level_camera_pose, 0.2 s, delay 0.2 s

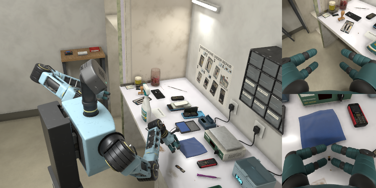R 227 1049 1173, 64 77 6, 9 0 -100, 8, tips 19 -12 110, 19 12 109, -19 12 109, -19 -12 109. L -259 917 1553, 31 66 68, 91 0 -41, 53, tips 19 34 117, 19 -34 117, -19 -35 117, -19 34 117. Base. Camera 1087, 0 50 87, 100 0 0
R557762543564577506509500400008t500500500i500500500m500500500r500500500 L435729638531566568591500459053t500500500i500500500m500500500r500500500 B500500500

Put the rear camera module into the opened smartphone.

R557766543564577506510499401009 L435729638531566568591500459052
